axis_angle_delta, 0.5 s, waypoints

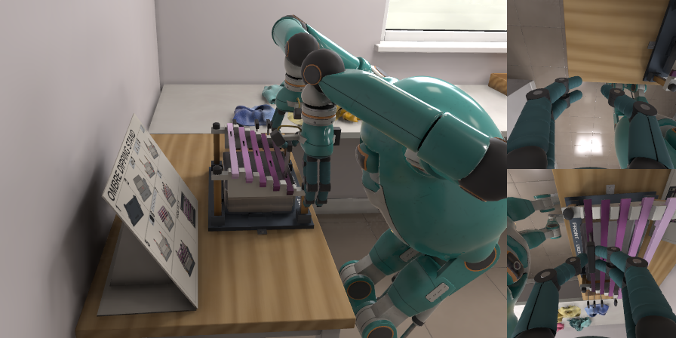R 388 80 218, 3 -18 -98, 100 1 3, 6, tips 0 -12 145, 12 11 146, -12 11 147. L 388 368 229, 0 0 -100, 1 -100 0, 27, tips 0 23 146, 12 -22 147, -12 -21 146. Base. Camera 562 1111 648, -8 -89 -44, -100 7 3

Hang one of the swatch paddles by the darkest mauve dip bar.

right position: 0.0 -1.1 -0.7; rotation: 1.00 0.04 0.00 4.4; gripper: 0.0; thumb: 0.0 1.6 -0.7; index: 0.0 -1.1 -0.5; middle: 0.0 -1.2 -0.5
left position: 0.0 0.0 0.0; gripper: 2.7; thumb: 0.0 0.0 0.0; index: 0.0 0.0 0.0; middle: 0.0 0.0 0.0
base: 0.0 0.0 0.0
